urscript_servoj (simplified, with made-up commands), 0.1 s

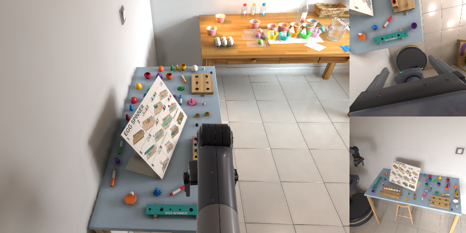R joints 8 8 78 0 95 -8, 413 -47 331, 0 0 -100, 0 -100 0, 110. Torso joints 417. Base. Camera 82 40 957, 72 -1 -70, -5 -100 -5
servoj([0.1342, 0.1343, 1.3540, -0.0014, 1.6527, -0.1331])
rq_move(0)
set_torso([0.417])
set_base([0.000, 0.000, 0.0000])

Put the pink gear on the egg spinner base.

servoj([0.1354, 0.1345, 1.3538, -0.0005, 1.6528, -0.1343])
set_base([0.006, -0.051, 0.0671])
